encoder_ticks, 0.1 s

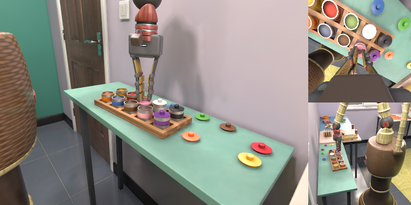R joints 23 19 43 94 0 24 -65, 485 -197 99, 0 0 -100, 66 -75 0, 14. Torso joints 330. Camera 184 -646 275, 56 75 -35, 81 -59 4
2315,2263,2540,3121,2046,2316,1314,14,330

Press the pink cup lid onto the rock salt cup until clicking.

2315,2282,2548,3110,2046,2298,1313,10,330
